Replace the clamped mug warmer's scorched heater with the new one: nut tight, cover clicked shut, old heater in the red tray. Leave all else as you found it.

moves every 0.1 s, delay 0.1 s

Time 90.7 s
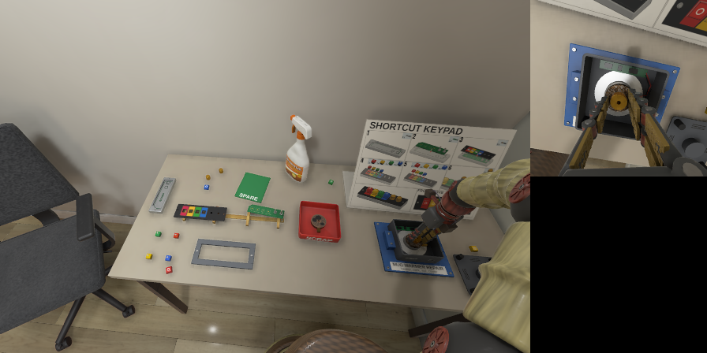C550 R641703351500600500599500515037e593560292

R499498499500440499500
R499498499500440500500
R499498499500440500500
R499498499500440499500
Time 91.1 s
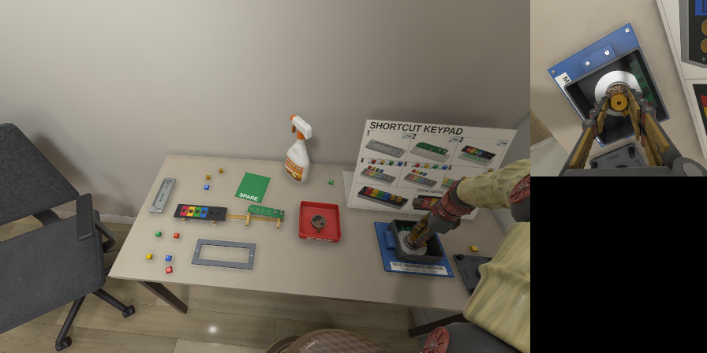C550 R641703350500600500541500591037e593560292

R499498499500440499500
R498498499499439499500
R499498500499440499500
R499498500500440500500
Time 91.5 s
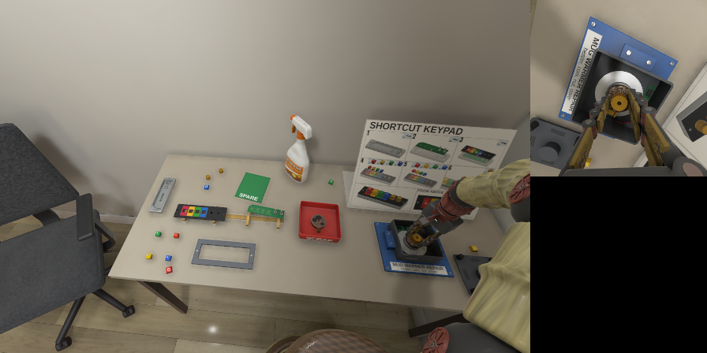C550 R641703350500600500454500589037e593560292

R499498499500440500500
R499498499500440499500
R499498499500440499500
R499498499500440499500
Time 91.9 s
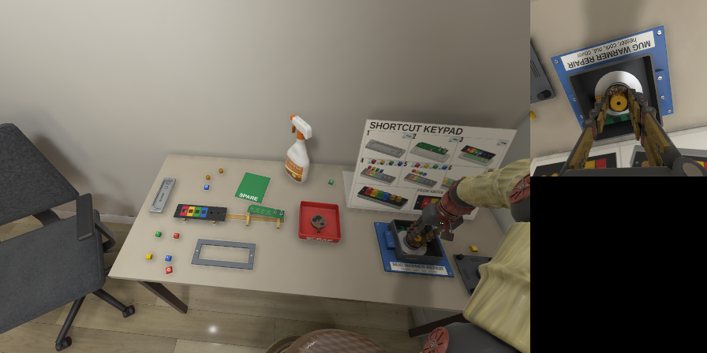C550 R641703351500600500402500520037e593560292

R499499499500440499500
R499499499500440499500
R499498499499440499500
R499498499499440499500
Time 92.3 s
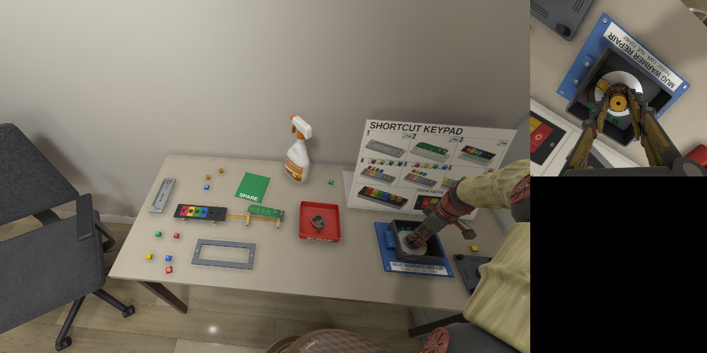C550 R641703350500600500423500437037e593560292

R498498500500440500500
R498498500500440500500
R499498499500440499500
R499498499500441499479
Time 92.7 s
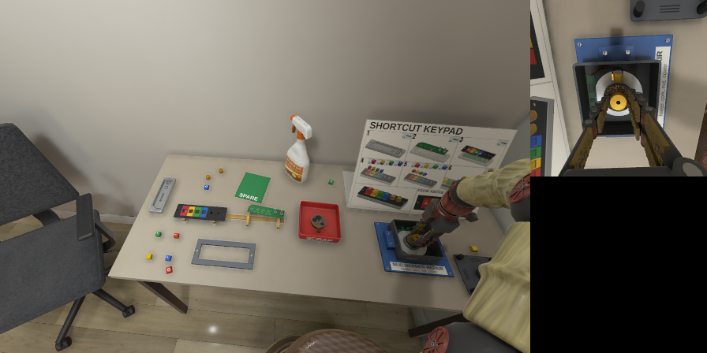C550 R641703351500600500501500400037e593560292

R499498499500451500500
R499498499500463500500
R499498499500479500500
hold
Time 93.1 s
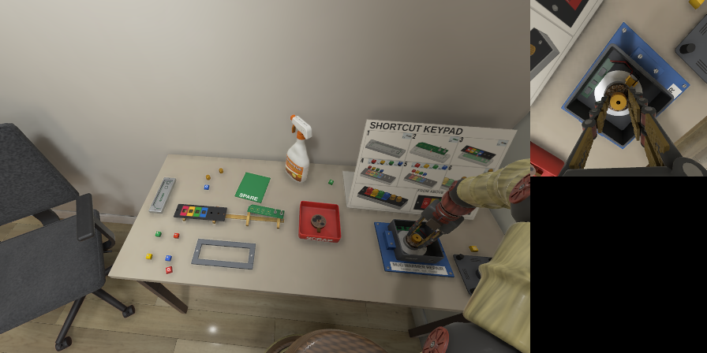C550 R641703350500600500559500419037e593560292

hold
hold
hold
hold
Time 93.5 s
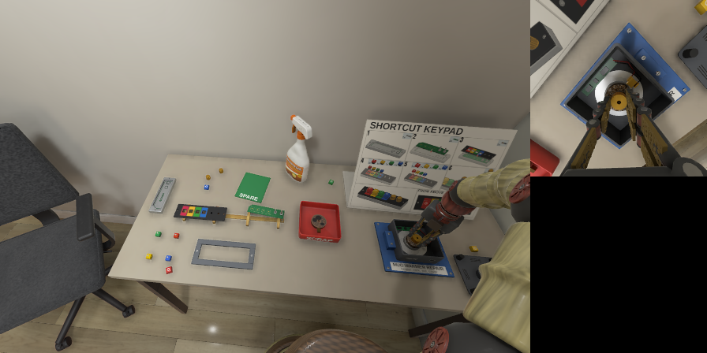C550 R641703350499600500564500423027e593560292

R500498499500516499500
R500498499500534500500
R500498499500548500500
R500498498500556500500
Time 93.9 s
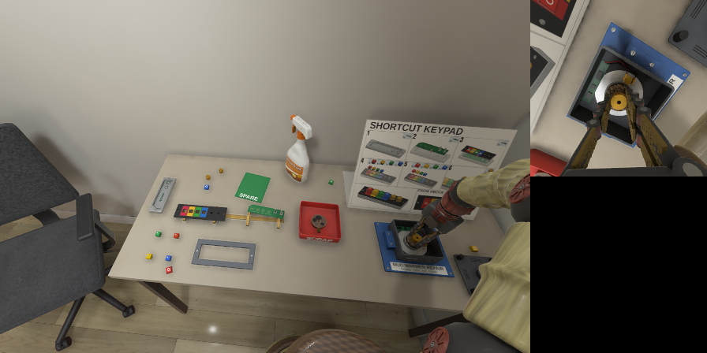C550 R641703351500600500536500407027e593560292

R500498498500560500500
R500499498500561500500
R499499498501561501500
R499499498501561501500
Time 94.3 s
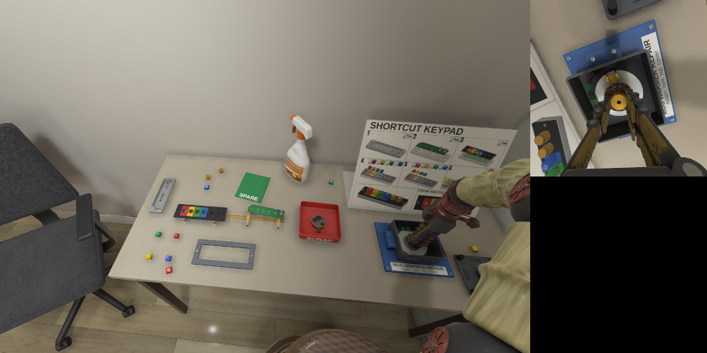C550 R641703350500600500451500413027e593560292

R499499497501561501500
R499499497500561500500
R499499497500561500500
R498499498500561501500
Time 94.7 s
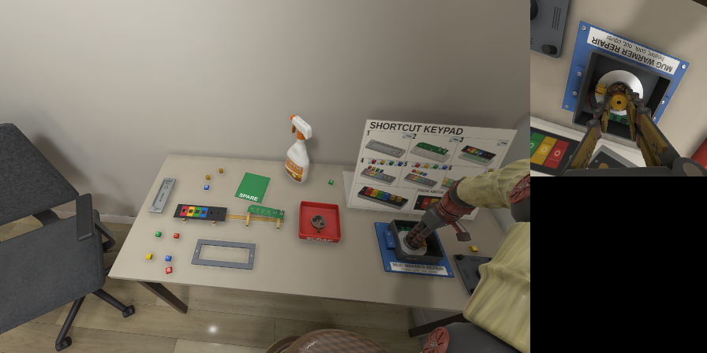C550 R641703351500600500401500483027e593560292

R498499498500561501500
R498499498500561501500
R498499498501561501500
R498499498501561501500
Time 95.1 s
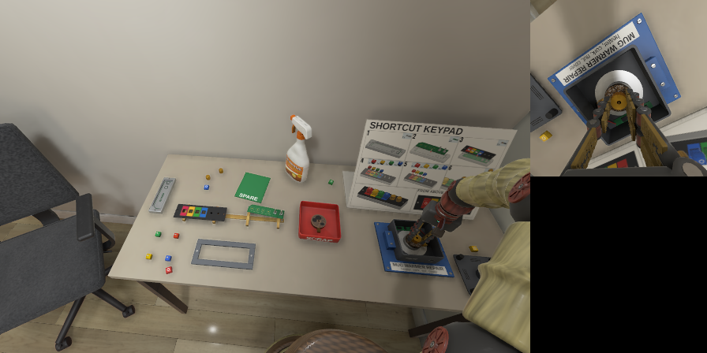C550 R641703351501600500418501558027e592560292

R498499498501560501500
R498499499501560501500
R498499499502561501500
R498499499502561501500
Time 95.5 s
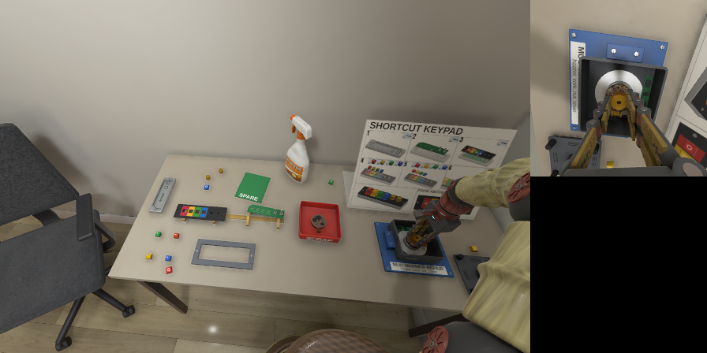C550 R641703350501600499494501600027e593560292

R498499499502560501500
R498499499502560500500
R499499499502560500500
R499499499501560500500
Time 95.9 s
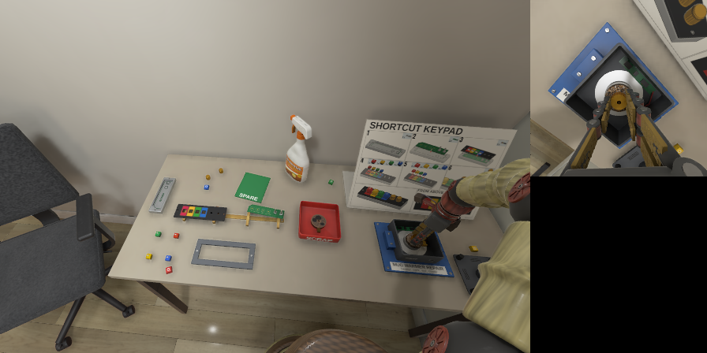C550 R641703350500600499574501567027e593560293

R499499500501560500500
R499499500501558499510
R499499499501549499500
R500499499501535500500
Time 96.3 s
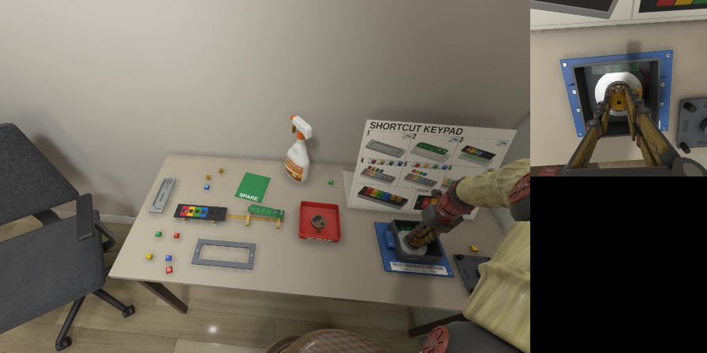C550 R641703351500600500597500477027e593560293

R500499499500505500500
R499498500500474499500
R498498500500454499500
R498498499500444499500
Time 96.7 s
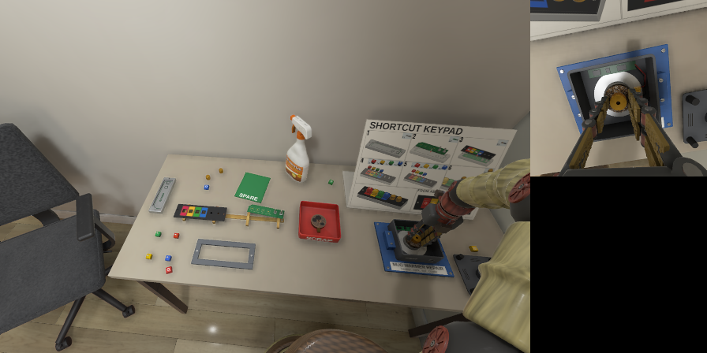C550 R641703351500600500599500483037e593560292

R499498499500440499500
R499498499500440500500
R499498499500440500500
R499498499500440499500
